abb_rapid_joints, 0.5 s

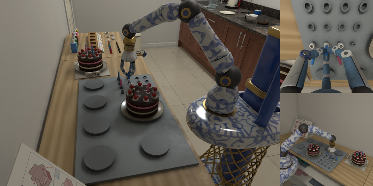R joints 44 35 4 85 -2 60 -100, 457 -343 77, 1 0 -100, 49 87 1, 4, tips 0 -10 145, 9 5 145, -9 5 145. Torso joints 494. Base. Camera 631 716 645, -19 -82 -55, -98 21 2
MoveAbsJ [43.7,35.4,3.8,84.6,-1.9,59.6,-100.2], vmax, fine, tool0;
g_MoveTo 4.2;
Set_thumb [0.0,-9.8,145.4];
Set_index [9.1,5.0,145.3];
Set_middle [-8.8,5.2,145.5];
Set_torso [494.1];
Set_base [0.0,0.0,0.0];

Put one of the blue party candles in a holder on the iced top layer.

MoveAbsJ [42.3,29.7,4.3,87.1,-1.7,62.8,-98.4], vmax, fine, tool0;
g_MoveTo 0.0;
Set_thumb [0.0,-4.6,142.6];
Set_index [1.9,2.3,142.2];
Set_middle [-0.5,0.8,140.9];
Set_base [0.0,0.2,0.0];
